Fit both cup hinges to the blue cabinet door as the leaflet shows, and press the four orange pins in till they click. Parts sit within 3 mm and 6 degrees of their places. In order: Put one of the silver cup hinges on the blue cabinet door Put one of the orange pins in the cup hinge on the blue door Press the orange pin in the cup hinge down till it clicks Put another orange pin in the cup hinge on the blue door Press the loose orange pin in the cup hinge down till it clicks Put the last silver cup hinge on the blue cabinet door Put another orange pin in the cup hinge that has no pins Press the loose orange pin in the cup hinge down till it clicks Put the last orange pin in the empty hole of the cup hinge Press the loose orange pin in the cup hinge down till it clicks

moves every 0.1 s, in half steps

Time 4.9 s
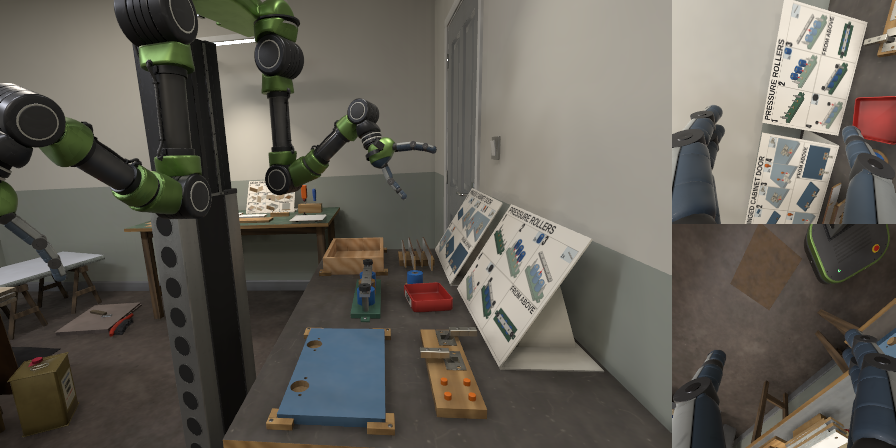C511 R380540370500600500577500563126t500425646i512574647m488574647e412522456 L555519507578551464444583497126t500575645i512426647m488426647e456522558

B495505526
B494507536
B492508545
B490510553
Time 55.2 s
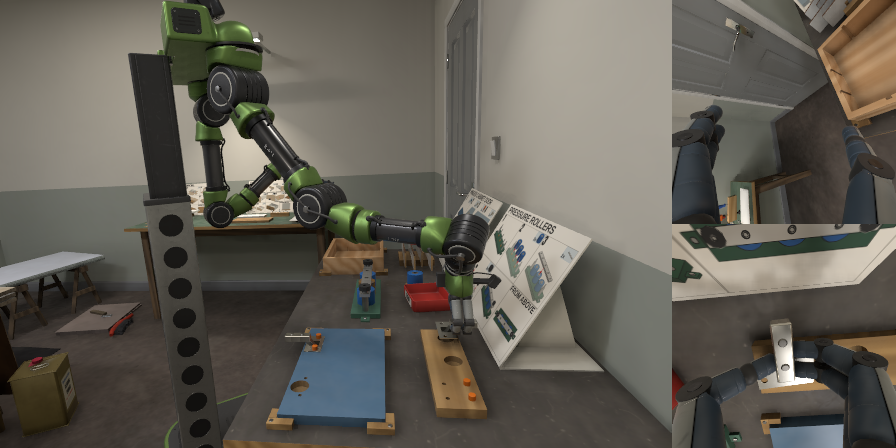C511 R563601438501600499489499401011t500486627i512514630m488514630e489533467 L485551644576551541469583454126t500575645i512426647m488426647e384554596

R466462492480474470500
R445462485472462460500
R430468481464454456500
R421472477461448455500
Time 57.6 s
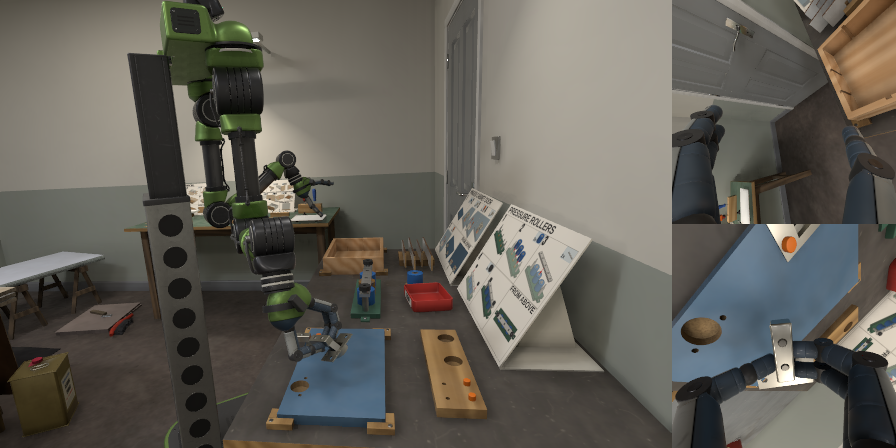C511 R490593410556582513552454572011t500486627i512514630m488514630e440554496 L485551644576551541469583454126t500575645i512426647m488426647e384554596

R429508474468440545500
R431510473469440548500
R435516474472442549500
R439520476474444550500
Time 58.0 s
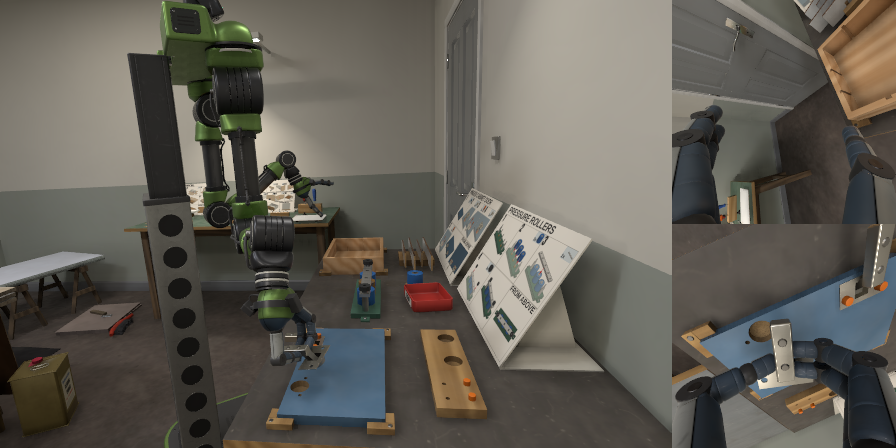C511 R478595406527596512532480593011t500486627i512514630m488514630e440554495 L485551644576551541469583454126t500575645i512426647m488426647e384554596

R450524481480452548500
R464528487483462540500
R477524492487474529500
hold
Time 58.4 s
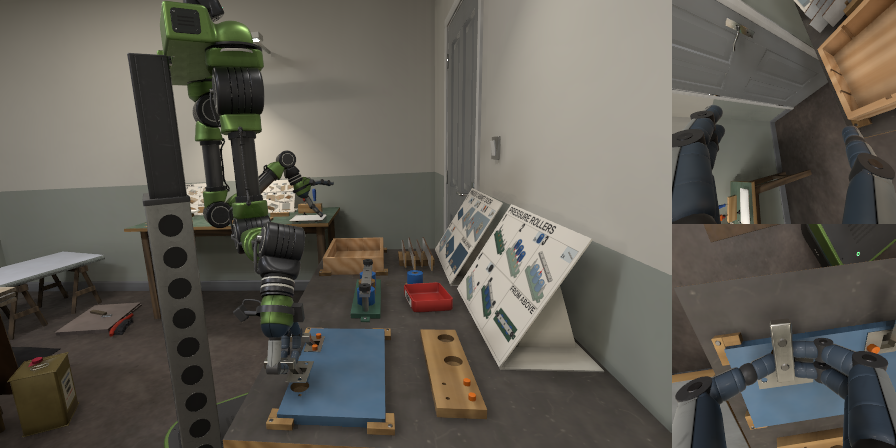C511 R472600403503600506514494599011t500486627i512514630m488514630e440554496 L485551644576551541469583454126t500575645i512426647m488426647e384554596

hold
hold
hold
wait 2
R497508501503498499500t500514493i500486491m500486491
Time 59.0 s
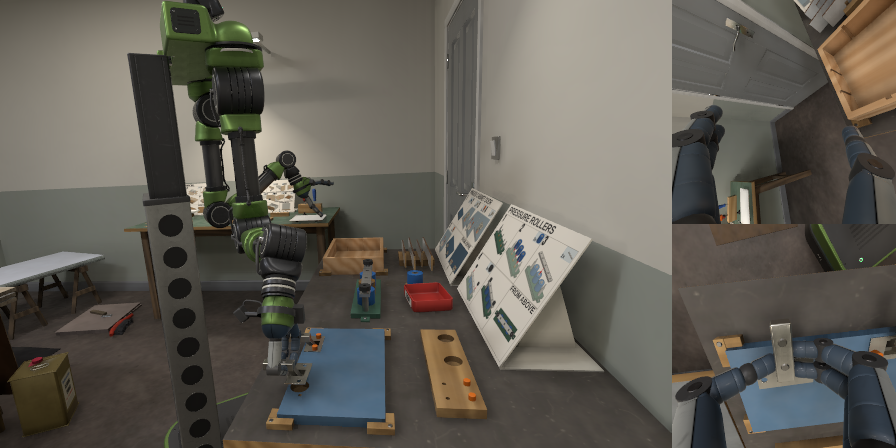C511 R471600403501600505513495599011t500486627i512514630m488514630e440554497 L485551644576551541469583454126t500575645i512426647m488426647e384554596

R496516500505498498500
R496518500
R496516500
R497514501
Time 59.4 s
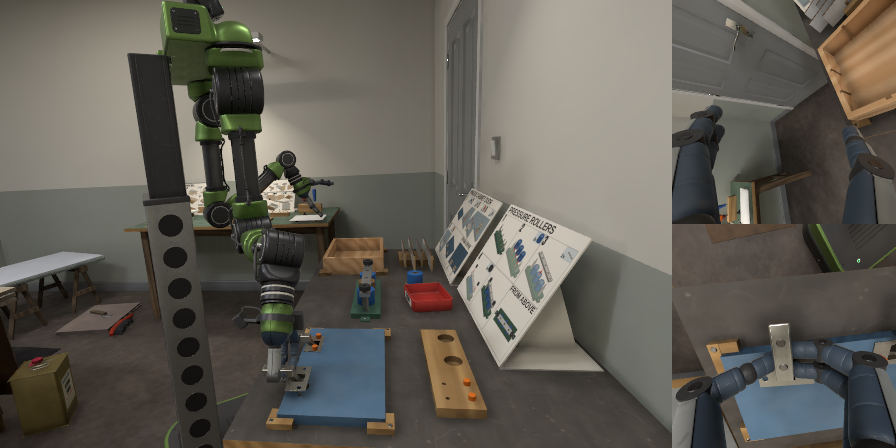C511 R471603403502600507512492599011t500485628i512513629m488513629e440554496 L485551644576551541469583454126t500575645i512426647m488426647e384554596

R497512501
R500512500
R500512500
R500512500
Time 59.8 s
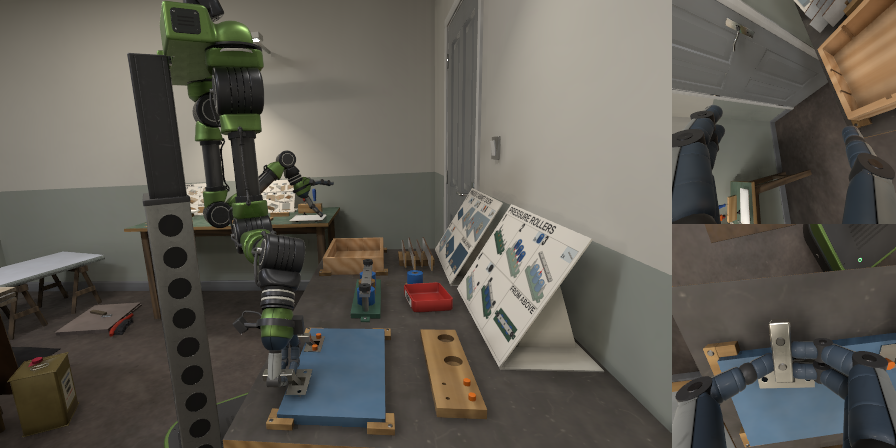C511 R471605403502600507512493599011t500485629i512513629m488513628e440554496 L485551644576551541469583454126t500575645i512426647m488426647e384554596

R499512502t500515491m500488494
R499510502
R501508503
hold
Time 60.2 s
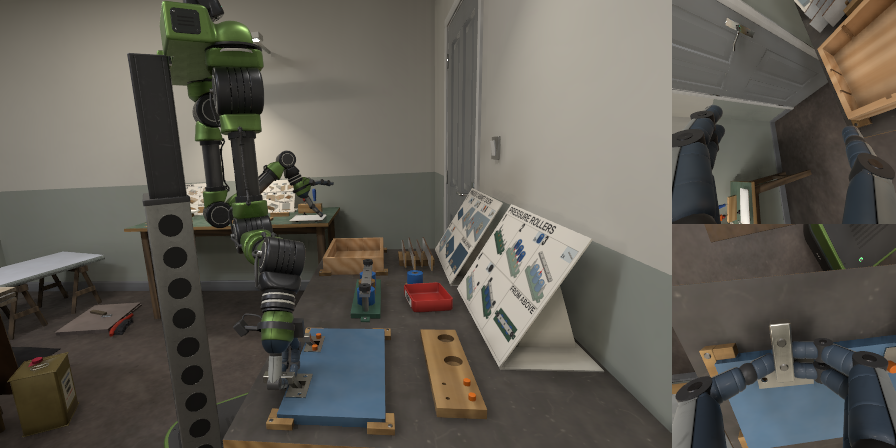C511 R471607403502600507512493599011t500486628i512513629m488513629e440554496 L485551644576551541469583454126t500575645i512426647m488426647e384554596

hold
hold
Rt500511494i500489494m500490494
Rt500504498i500496498m500496498
Rt500499500i500501500m500501500
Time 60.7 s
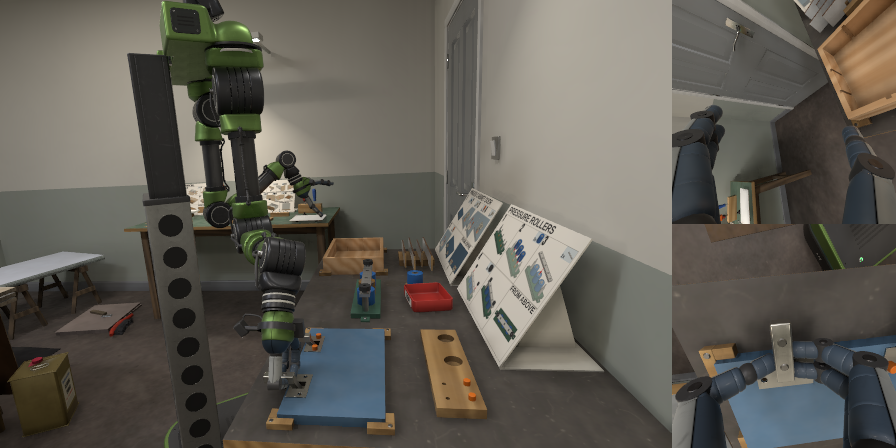C511 R471607403502600507512493599011t500485628i512514630m488514630e440554497 L485551644576551541469583454126t500575645i512426647m488426647e384554596

Rt500498500i500502500m500502500
Rt500497500i500503500m500503500
Rt500496500i500503500m500504500
Rt500495500i500504500m500505500
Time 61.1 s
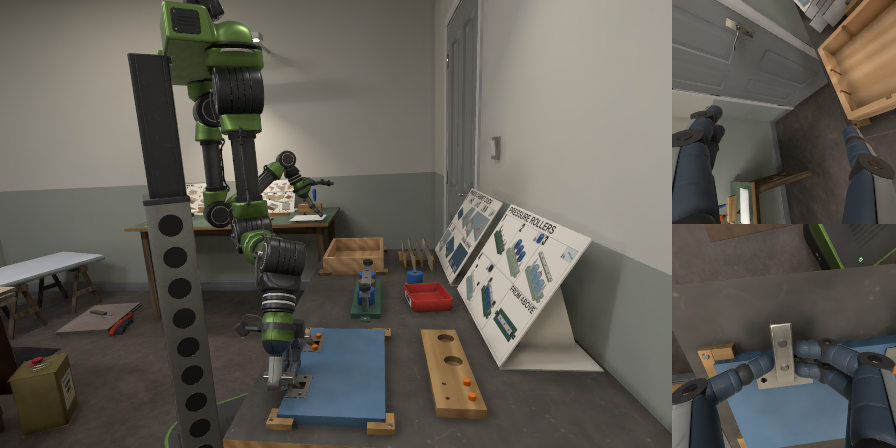C511 R471607403502600507512493599019t500481628i512518630m488518630e440554496 L485551644576551541469583454126t500575645i512426647m488426647e384554596

Rt500496501
hold
R497490501i500502501m500501501
R497480501
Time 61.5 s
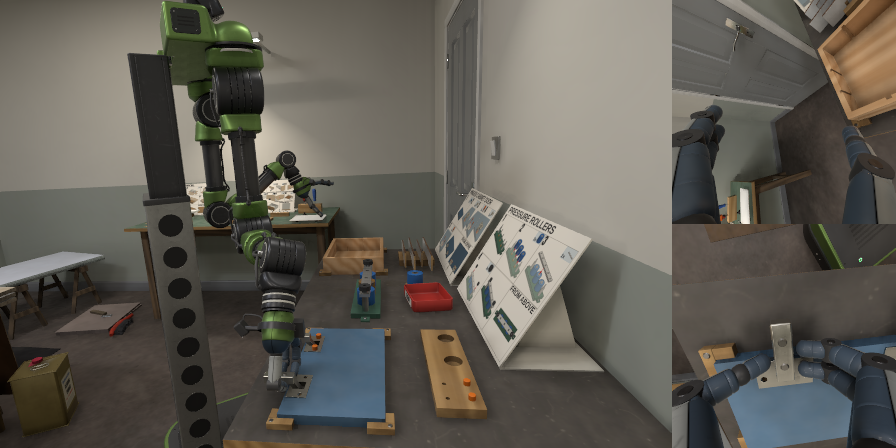C511 R471606403502600507512493599025t500478629i512520630m488521630e440554496 L485551644576551541469583454126t500575645i512426647m488426647e384554596

R500472500
R504468500t500498500i500502500m500502500
R522464499500498500500
R545460497500496500500
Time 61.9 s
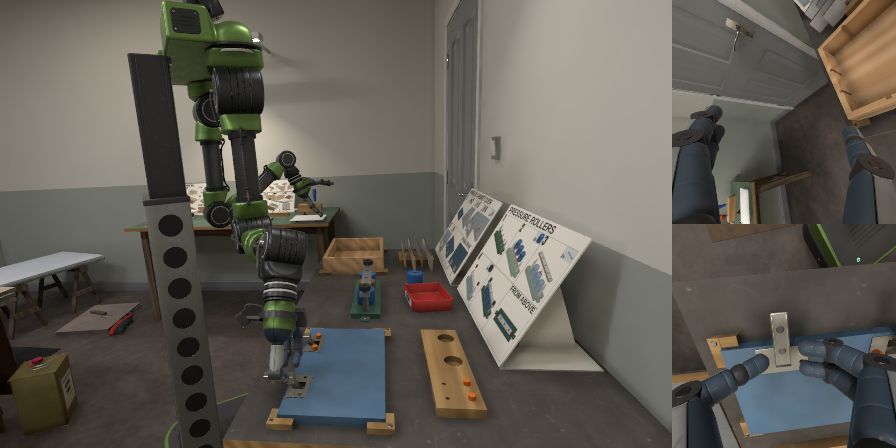C511 R473601403502600507512493599029t500477629i512522631m488523631e440554496 L485551644576551541469583454126t500575645i512426647m488426647e384554596

R574462495500492500500
R599466492498490499500
R617474491497490501500
R626480491497490501500
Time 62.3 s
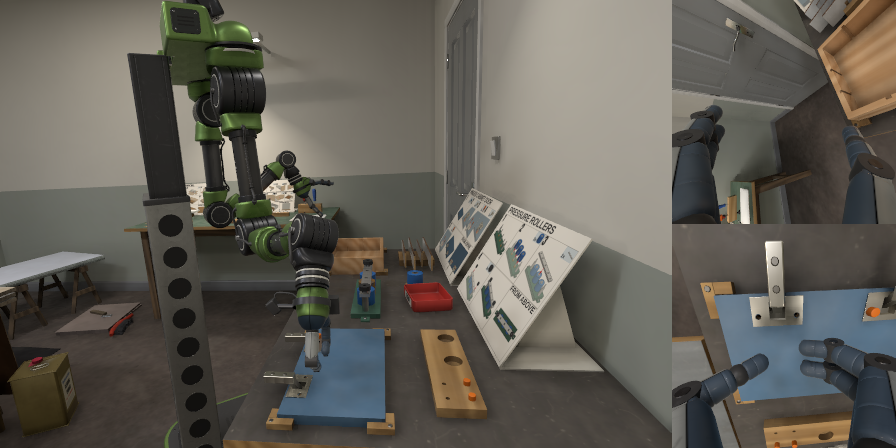C511 R490596402501600506507494600029t500476629i512523631m488523631e444554489 L485551644576551541469583454126t500575645i512426647m488426647e384554596

R632484491497490501500
R632488491498490499500
R634490492498488499500
R632494491496488498500
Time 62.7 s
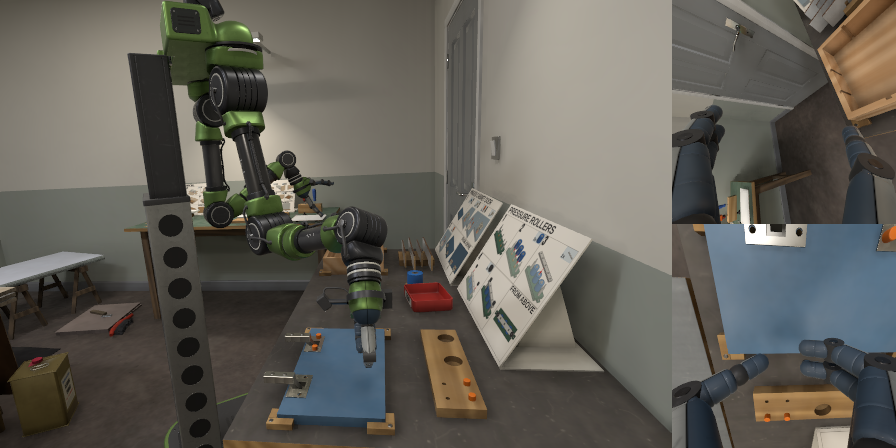C511 R512594400500600505500495600029t500476629i512523631m488523631e455551480 L485551644576551541469583454126t500575645i512426647m488426647e384554596

R632496491496488500500
R631500493496488500500
R631502493496488498500
R627506493496488498500
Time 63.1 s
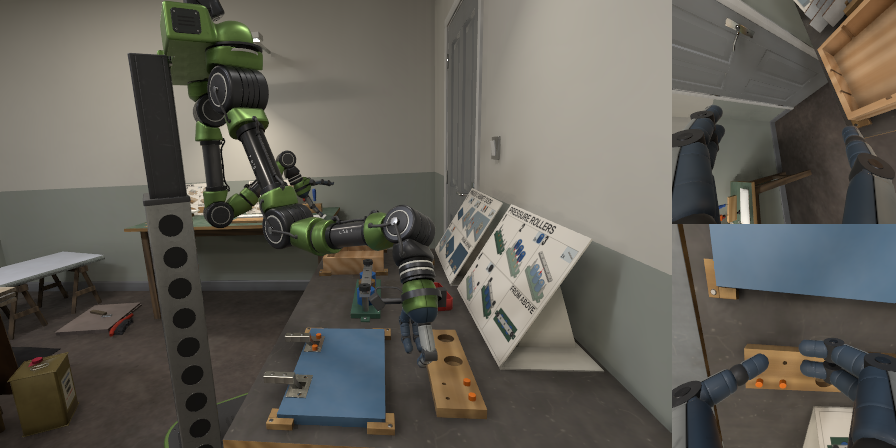C511 R535595398499600503493497600029t500476629i512523631m488523631e468545473 L485551644576551541469583454126t500575645i512426647m488426647e384554596

R616510493494488498500
R600512495496490498500
R576516495497492497500
R551518498497494497500
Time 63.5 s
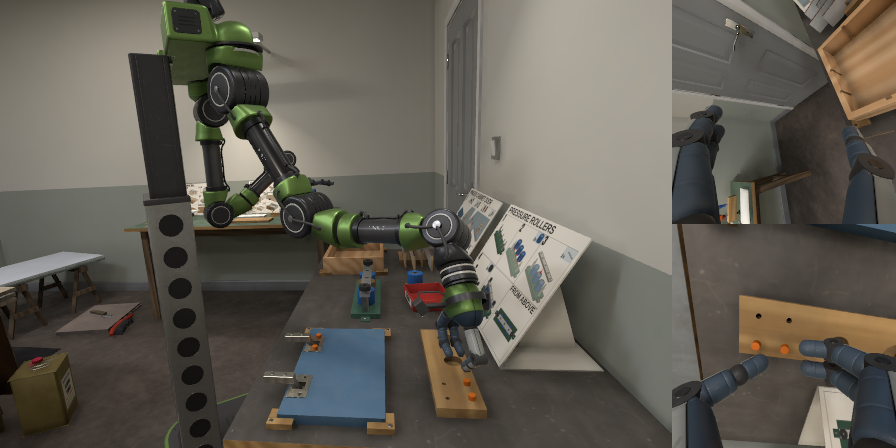C511 R550597397499600501488499599029t500476629i512523631m488523631e480538467 L485551644576551541469583454126t500575645i512426647m488426647e384554596

R527514498
R511506500
hold
hold
hold
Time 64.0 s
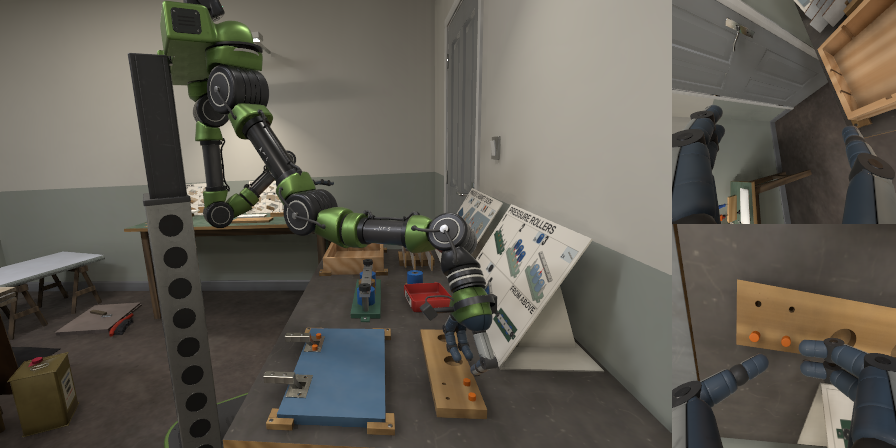C511 R554599397500600500487500599029t500476629i512523631m488523631e483536466 L485551644576551541469583454126t500575645i512426647m488426647e384554596

R496512500t500504500i500496500m500496500
R495526502t500501500i500499500m500499500
R493536501t500503499i500497499m500497499
R495536502t500500501i500499500m500499500
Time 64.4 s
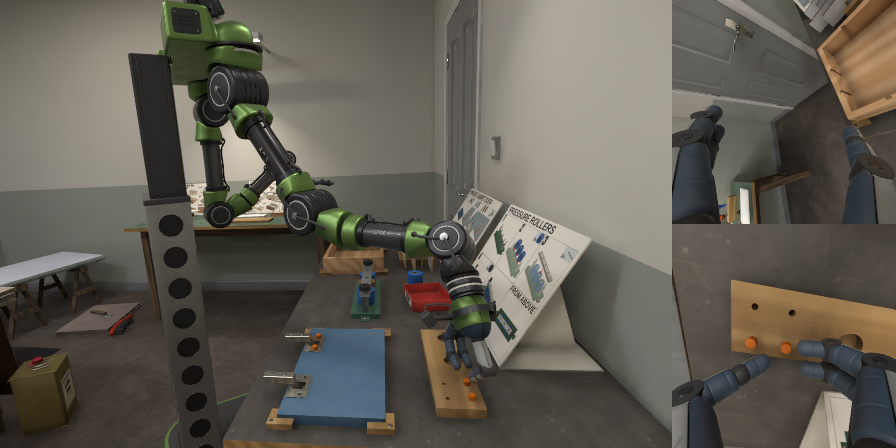C511 R554603397500600500487500599025t500479629i512520630m488521630e483536466 L485551644576551541469583454126t500575645i512426647m488426647e384554596

R496530500t500502499i500498499m500498499
R497522501t500502501i500498501m500498501
R496514500t500501500i500499500m500499500
R497508501t500501501m500499501
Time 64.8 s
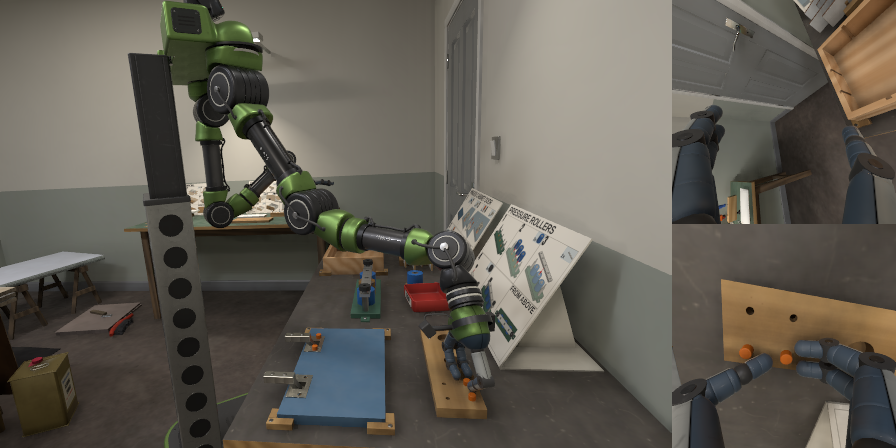C511 R554608397500600500487500599021t500480629i512519631m488519630e483536466 L485551644576551541469583454126t500575645i512426647m488426647e384554596

Rt500502499i500498499m500498499
Rt500500501i500499500m500499500
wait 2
Rt500504500i500495500m500495500
hold
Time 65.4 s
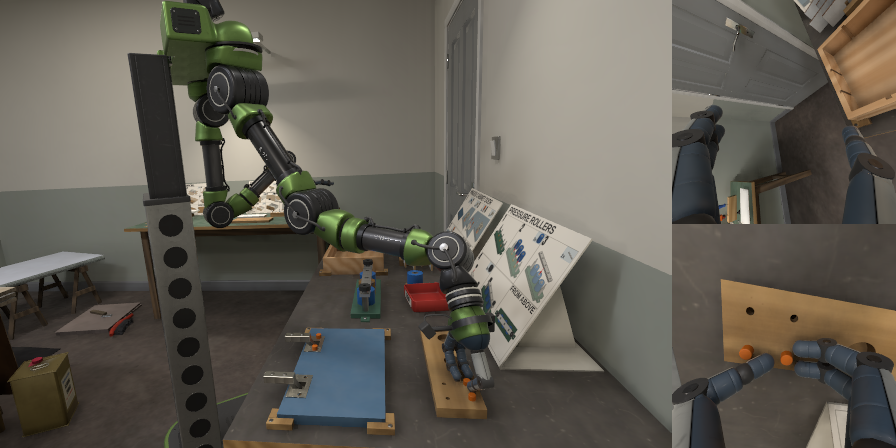C511 R554608397500600500487500599018t500482629i512517630m488517630e483535466 L485551644576551541469583454126t500575645i512426647m488426647e384554596

Rt500505500i500495500m500495500
Rt500504500i500495500m500495500
Rt500504501i500495500m500495500
Rt500504501i500495500m500495500
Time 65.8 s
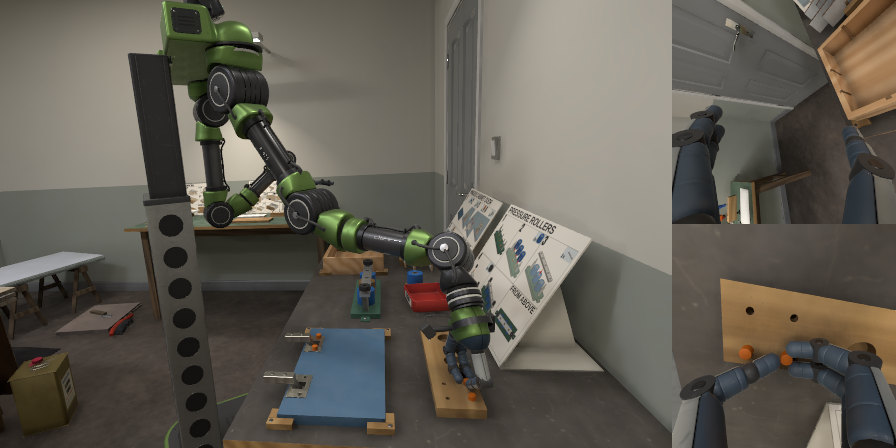C511 R554608397500600500487500599005t500488629i512510631m488510630e483535466 L485551644576551541469583454126t500575645i512426647m488426647e384554596

Rt500504501i500495500m500495500
Rt500499500i500495500m500495500
Rt500501499i500499499m500499499
Rt500503498i500499498m500499498
Rm500499498
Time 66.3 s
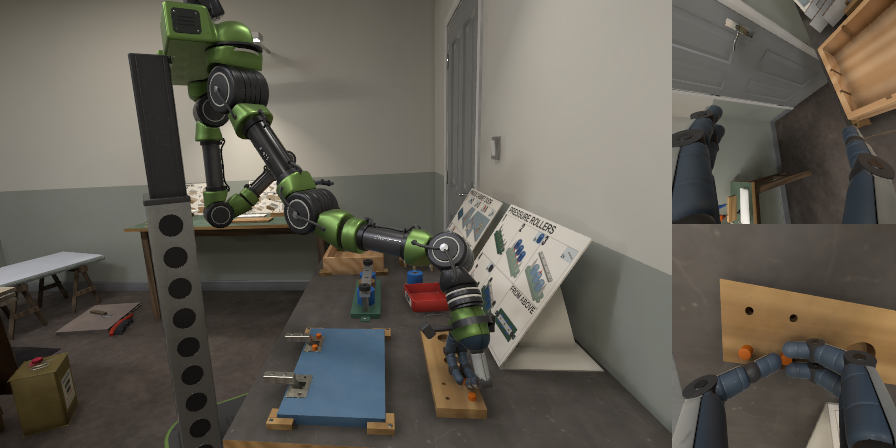C511 R554608397500600500487500599001t500489629i512507630m488508630e483535466 L485551644576551541469583454126t500575645i512426647m488426647e384554596

Ri500498499m500498499
Rt500503499
hold
R497498501
R497490501
R497480501
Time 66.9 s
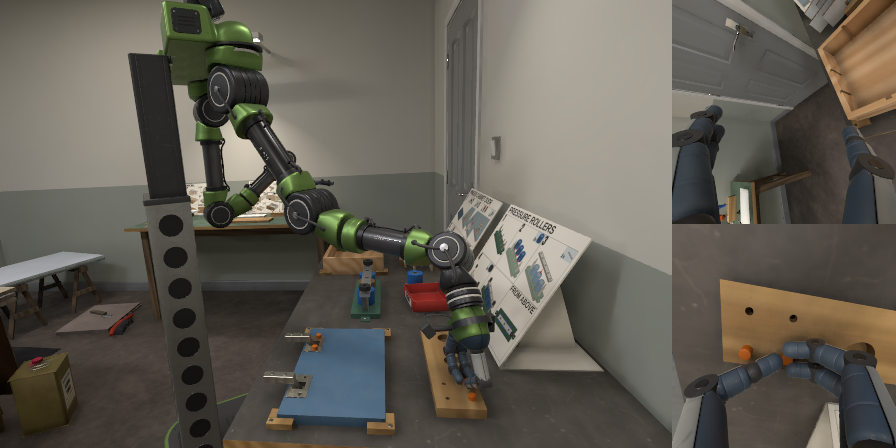C511 R554607397500600500487500599001t500490629i512507630m488508630e483536466 L485551644576551541469583454126t500575645i512426647m488426647e384554596

R497470501
R493464501
R477458503
R456454505502500501500
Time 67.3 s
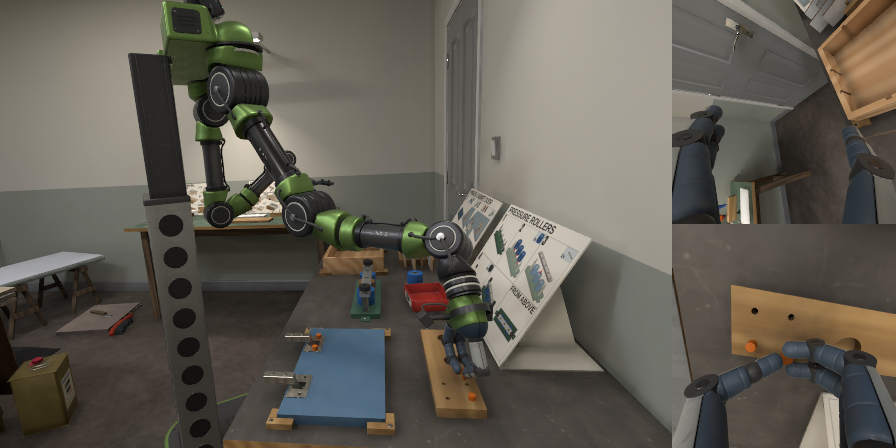C511 R552602397500600500487500599001t500490629i512507630m488508631e482537467 L485551644576551541469583454126t500575645i512426647m488426647e384554596

R426454510502502501500
R398458515504502502500
R377468519
R365474521
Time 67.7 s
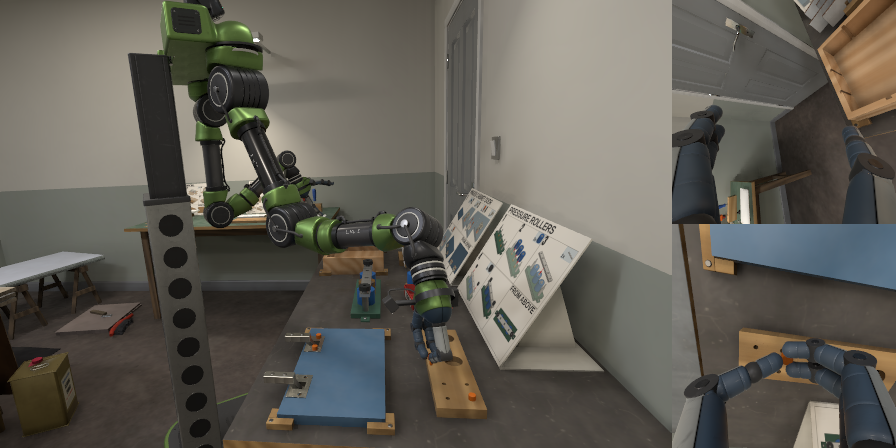C511 R535595400500600501488499599000t500490629i512507630m488508631e470544472 L485551644576551541469583454126t500575645i512426647m488426647e384554596

R361482521
R359486520
R359492520
R359498520
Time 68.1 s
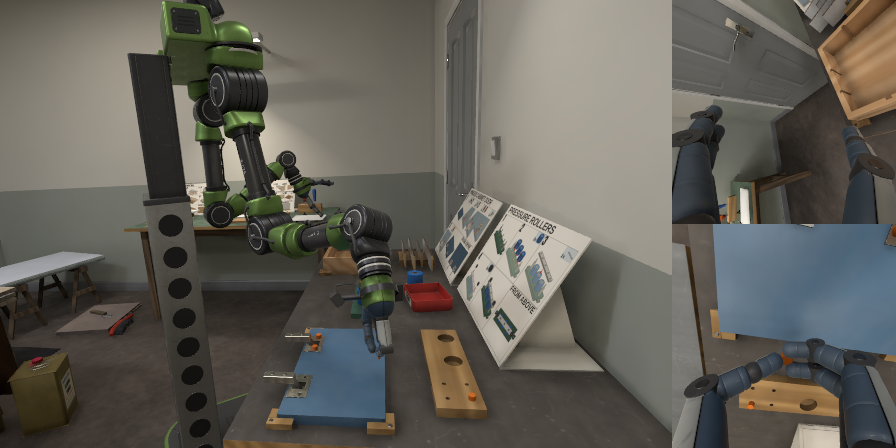C511 R512593403500600501487499599000t500490629i512507630m488508631e455551482 L485551644576551541469583454126t500575645i512426647m488426647e384554596

R358502522500500500500
R361506521
R371510521
R386516517497498501500
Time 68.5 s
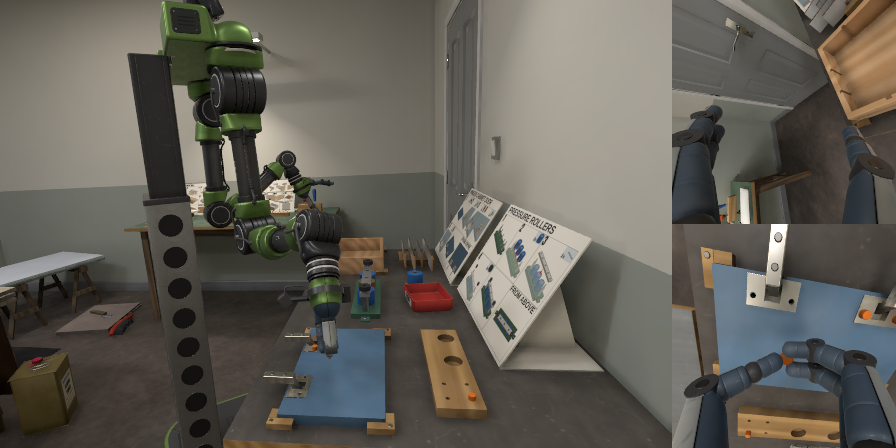C511 R490594406500600501487499599000t500490629i512507630m488508631e443554493 L485551644576551541469583454126t500575645i512426647m488426647e384554596

R414522513
R440524509
R468518504
R484510502
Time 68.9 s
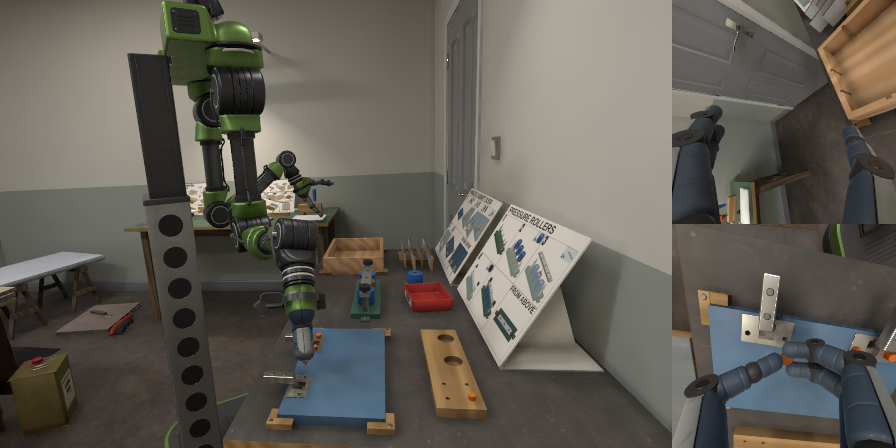C511 R480598408500600500487500599000t500490629i512507630m488508631e438554500 L485551644576551541469583454126t500575645i512426647m488426647e384554596

hold
hold
hold
R500508500
R500518500
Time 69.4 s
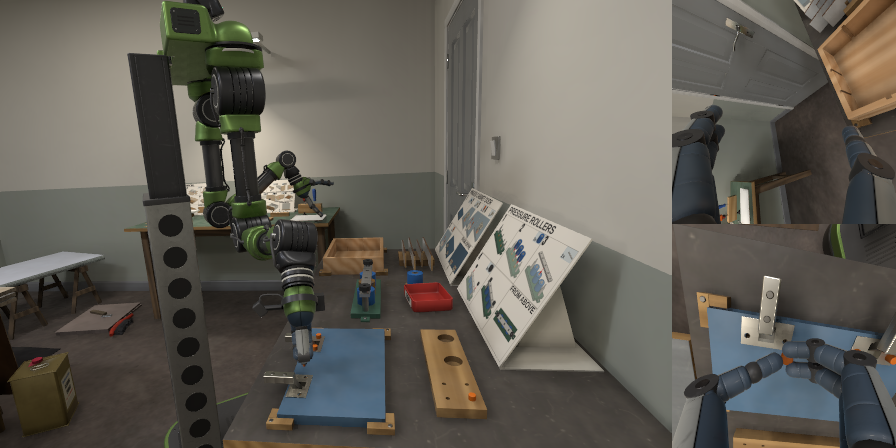C511 R480599408500600500487500599000t500490629i512507630m488508631e438554501 L485551644576551541469583454126t500575645i512426647m488426647e384554596

R498524499
R498524499
R498520499
R498516499498500499500
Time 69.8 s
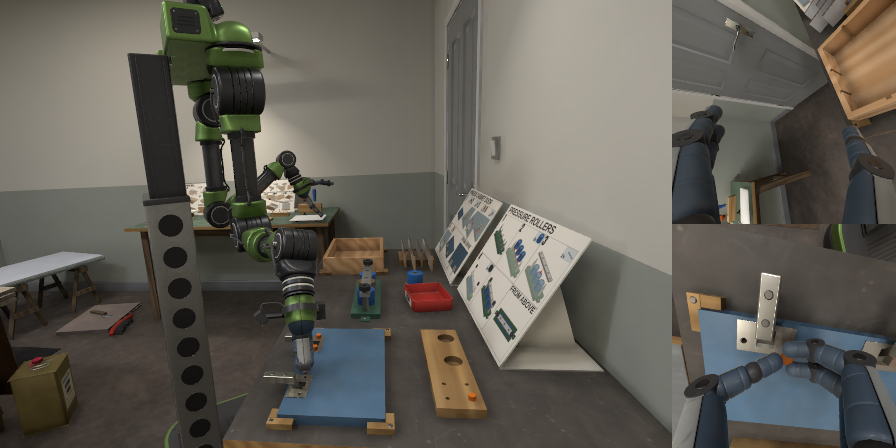C511 R480603408500600500487500599000t500490629i512507630m488508631e438554501 L485551644576551541469583454126t500575645i512426647m488426647e384554596

R497510501
R497508501
R497508501
R498510499
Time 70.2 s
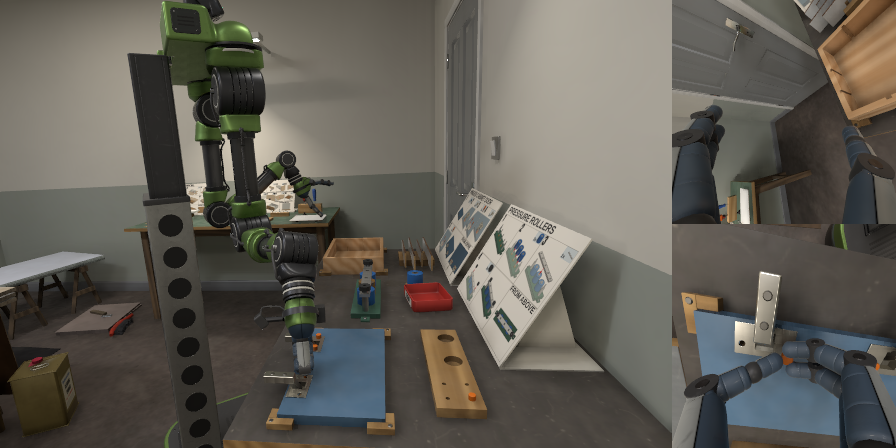C511 R480605408500600500487500599000t500490629i512507630m488508630e437554501 L485551644576551541469583454126t500575645i512426647m488426647e384554596

R498510499
R498510499
hold
hold
hold
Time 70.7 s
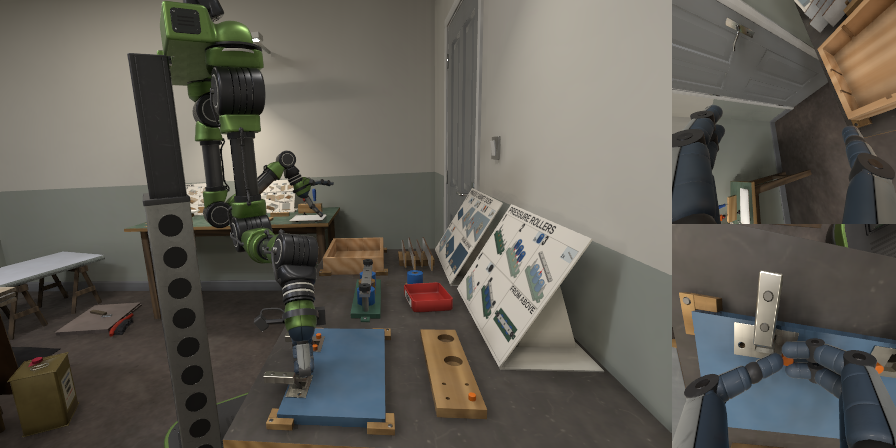C511 R480605407500600500487500599000t500491628i512507630m488508630e438554501 L485551644576551541469583453126t500575645i512426647m488426647e384554596

R499502502
Rt500499500i500501500m500501500
R499500502t500495501i500506501m500505501
R497496501t500492501i500510500m500508500
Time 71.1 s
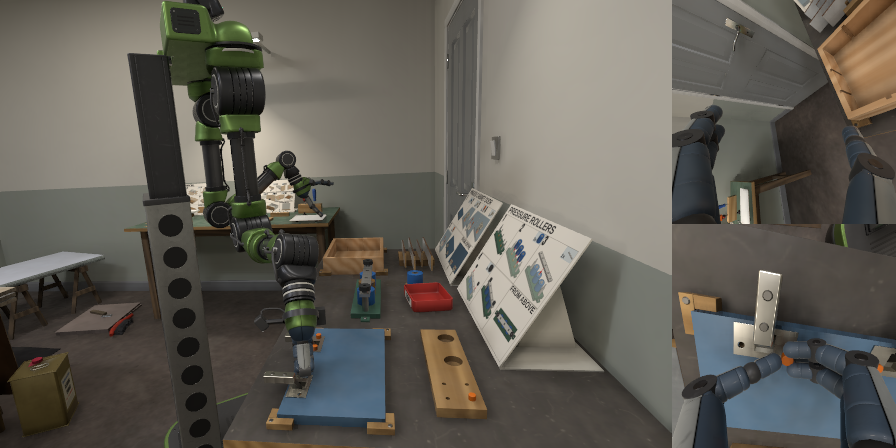C511 R480606408500600500487500599005t500488629i512510630m488511630e438554501 L485551644576551541469583454126t500575645i512426647m488426647e384554596

R497488501t500492501i500510501m500508501
R497478501m500506500
R498478506t500498500i500502500m500503500
R497484507m500501500
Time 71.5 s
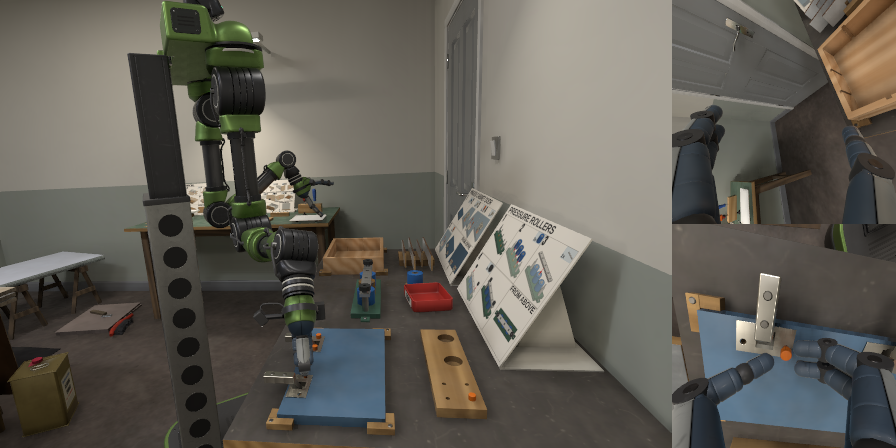C511 R480603408500600500487500599019t500482629i512517631m488517631e437554502 L485551644576551541469583454126t500575645i512426647m488426647e384554596

R497492507
hold
hold
hold
Rt500504500i500496500m500496500
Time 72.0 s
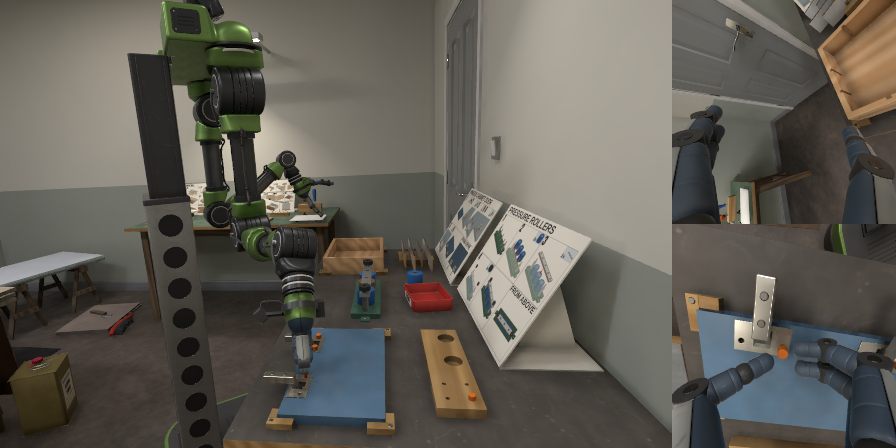C511 R479602409500600500487500599018t500482629i512517630m488517631e437554502 L485551644576551541469583454126t500575645i512426647m488426647e384554596

Rt500505500i500495500m500495500
Rt500505500m500495500
Rt500505500i500495500m500495500
Rt500505500i500495500m500495500
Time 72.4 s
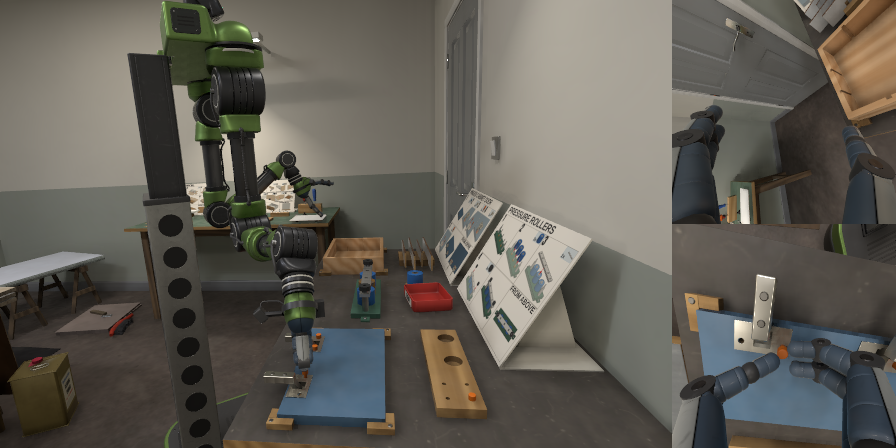C511 R479602409500600500487500599006t500488629i512511630m488511631e437554502 L485551644576551541469583454126t500575645i512426647m488426647e384554596

Rt500505500i500495500m500495500
Rt500505500i500495500m500495500
Rt500505500i500495500m500495500
Rt500504497i500497498m500496498
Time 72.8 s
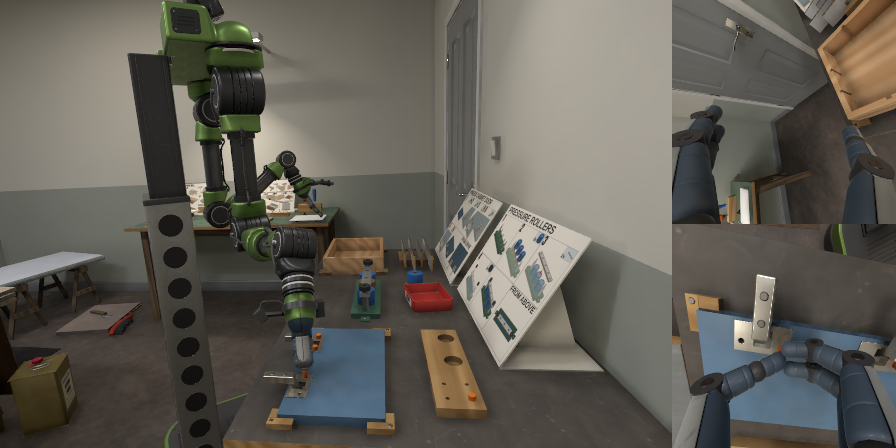C511 R479602409500600500487500599000t500494629i512506631m488506631e437554502 L485551644576551541469583454126t500575645i512426647m488426647e384554596

R497504501t500510493i500492495m500492495
R497510501t500515488i500488492m500488492
R497516501t500515488i500488492m500488492
R498516499t500512490i500489493
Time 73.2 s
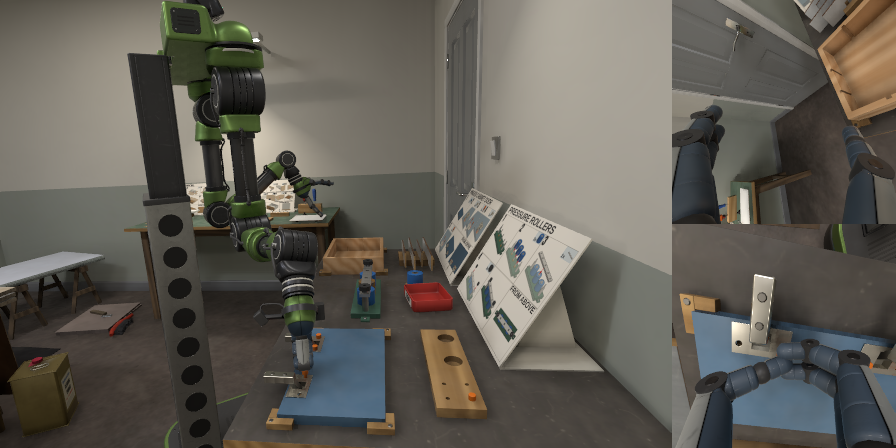C511 R479604409500600500487500599000t500499625i512502628m488502628e437554502 L485551644576551541469583454126t500575645i512426647m488426647e384554596

R498516499t500510493i500491495m500491495
R498518499t500510493i500490495m500490495
R498522499
R499524497t500509494i500491495m500491496
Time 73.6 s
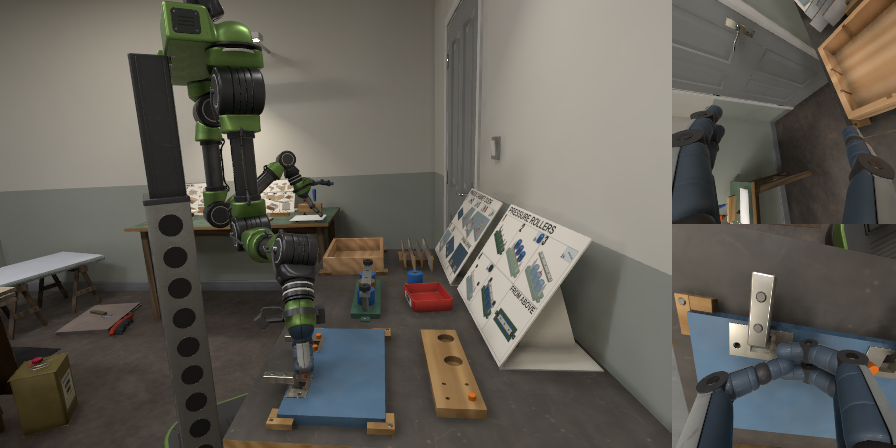C511 R479605409500600499487501599000t500501624i512501628m488501627e437554502 L485551644576551541469583453126t500575645i512426647m488426647e384554596

R499526497t500506497i500493497m500493497
R499530497t500507496i500493496
R499530497m500492496
R498528499t500508496i500492496m500491496
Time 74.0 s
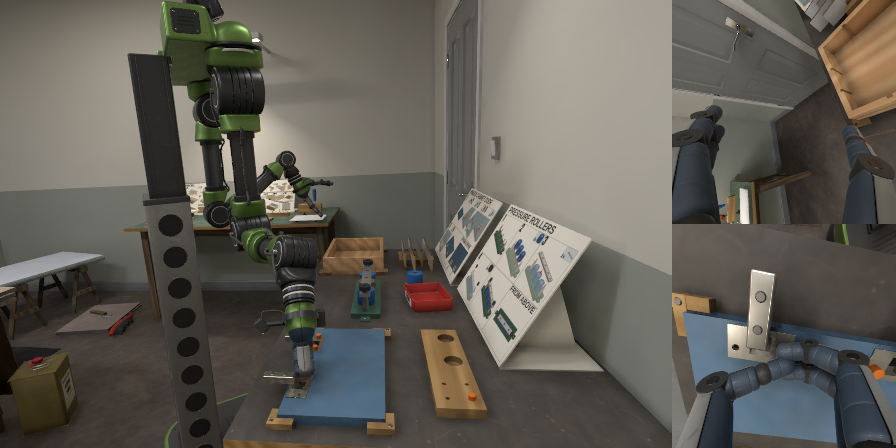C511 R480607408500600499486501599000t500501622i512501627m488502627e437554502 L485551645576551540469583453126t500575645i512426647m488426647e384554596

R498528499t500509495i500490495m500490495
Rm500490496
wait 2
R497518501
R497508501
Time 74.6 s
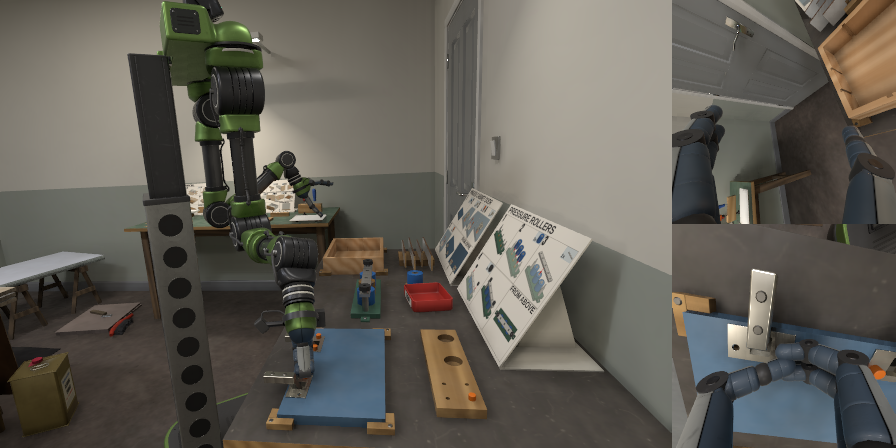C511 R480607408501600499486501599000t500501622i512501627m488502626e437554502 L485551645576551540469583453126t500575645i512426647m488426647e384554596

R498496499
R503482497i500491496
R520466493504502502500t500501499i500498498m500498498
R543452486503504499500t500486503i500512501m500511501
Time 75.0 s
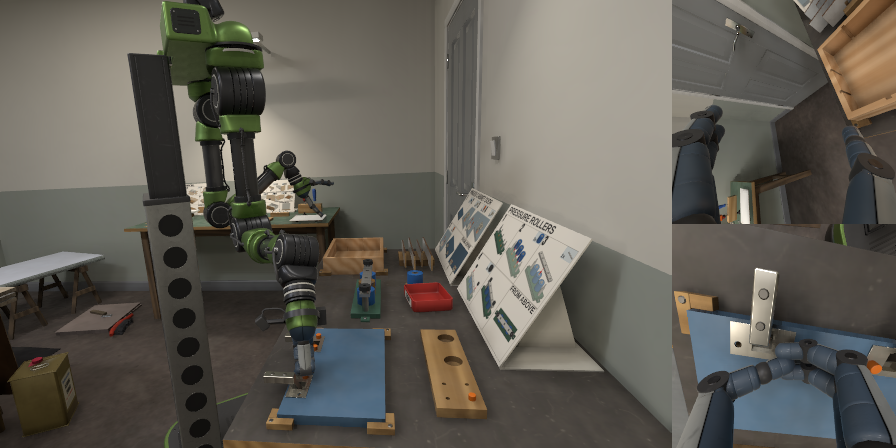C511 R481605408500600500487500599000t500501624i512501628m488501628e438554501 L485551644576551541469583454126t500575645i512426647m488426647e384554596

R574448479504508500500t500480504i500519502m500519502
R599454471504508500500t500482505i500517502m500516502
R620462464504510500500t500485503i500514502m500514502
R629472462502510501500t500491502
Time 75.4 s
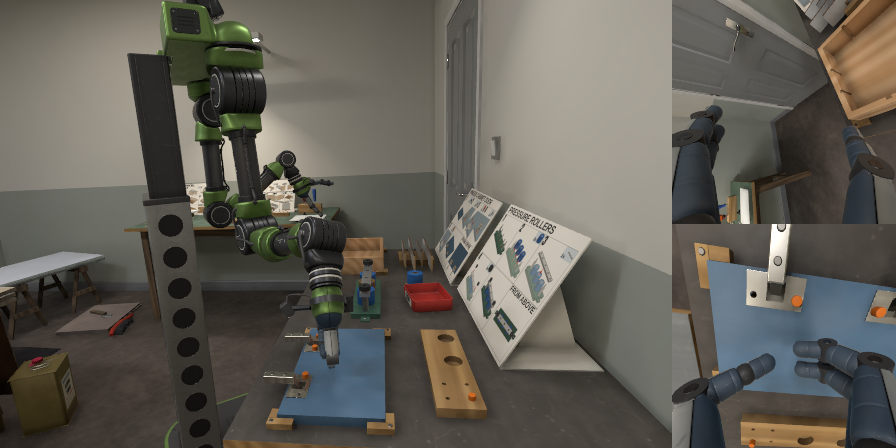C511 R495597404500600502491498600020t500481629i512519630m488519630e445554490 L485551644576551541469583454126t500575645i512426647m488426647e384554596

R634478462502510501500
R633484463500508500500
R633488463500508500500
R633492463498508499500
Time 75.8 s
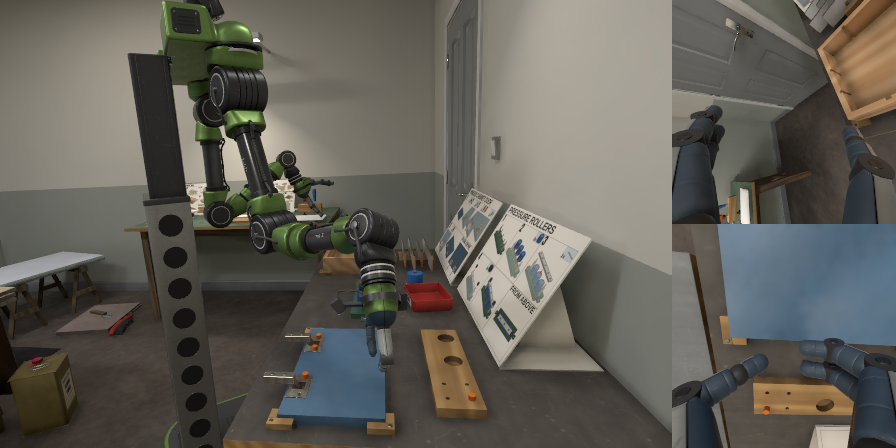C511 R518595397499600503497497600030t500476630i512523631m488523630e460549476 L485551644576551541469583454126t500575645i512426647m488426647e384554596

R633498463496508498500
R630502464496508498500
R621508467496508498500
R604512470496506498500
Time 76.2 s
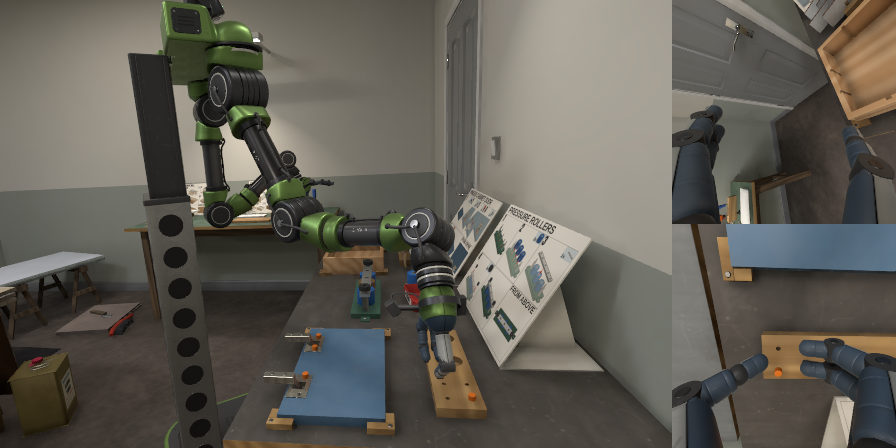C511 R541595391499600502501498600030t500476630i512523631m488523630e477539465 L486551644576551541469583454126t500575645i512426647m488426647e384554596

R577518478496504498500
R551520487496502498500
R527514494
hold
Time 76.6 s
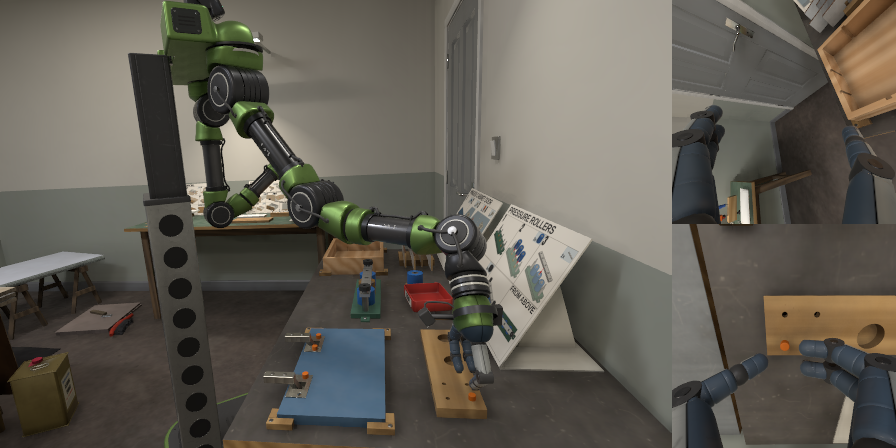C511 R552599387499600500503500600030t500476630i512523631m488523630e487530460 L485551644576551541469583454126t500575645i512426647m488426647e384554596

R502500501
hold
hold
hold
R498512499t500505500i500495500m500495500
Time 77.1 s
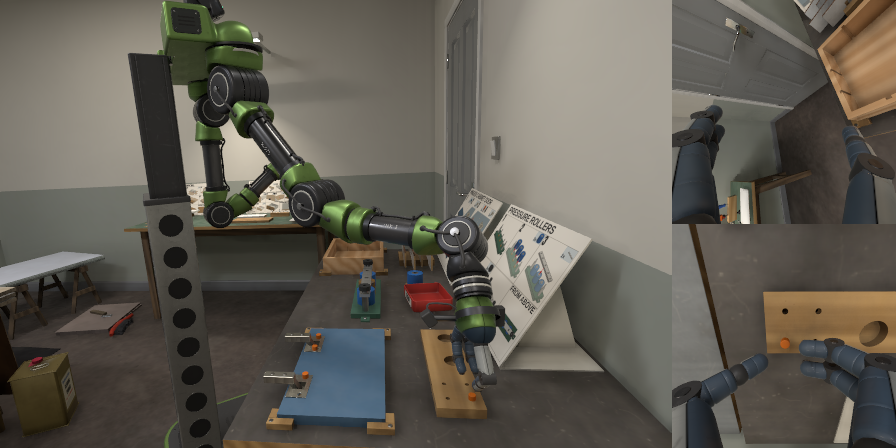C511 R552599387500600500503500600030t500476630i512523631m488523630e487530459 L485551644576551541469583454126t500575645i512426647m488426647e384554596

R498526499
R498534499t500501500i500499500m500499500
R497534501t500503498i500498499m500498499
R497530501499502497500t500502499i500499500m500499500
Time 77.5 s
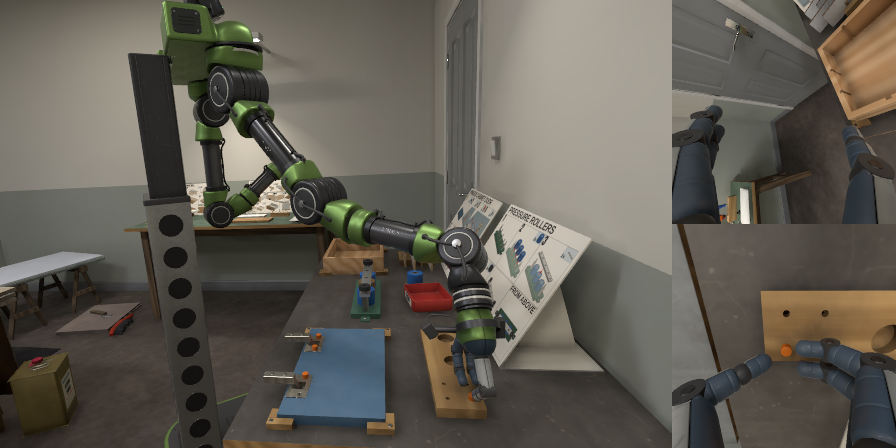C511 R552605387499600500504500600022t500480629i512519630m488519630e488528458 L485551644576551541469583454126t500575645i512426647m488426647e384554596

R496524500t500504498i500497499m500497499
R496516500t500503499
R497508501500500500500t500499501i500500501m500500501
Ri500501501
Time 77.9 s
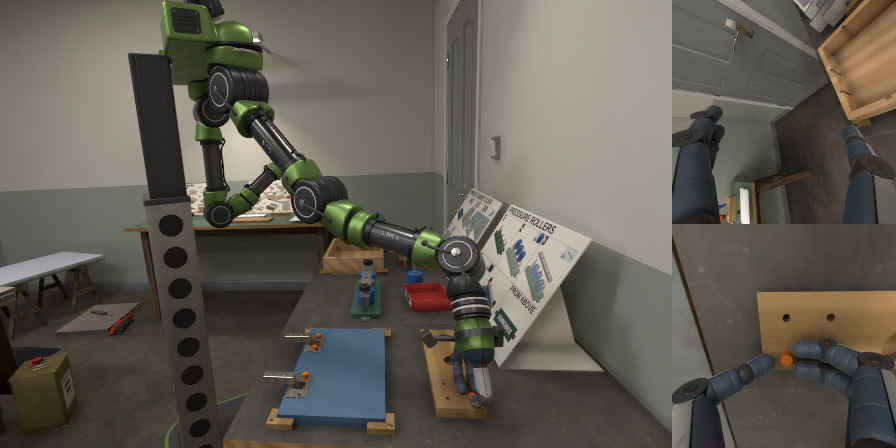C511 R552608387500600500504500600018t500483628i512517630m488518630e489528458 L485551644576551541469583454126t500575645i512426647m488426647e384554596

hold
R497500501
Rt500503501i500496500m500496500
Rt500504501i500495500m500495500
Ri500495500m500495500
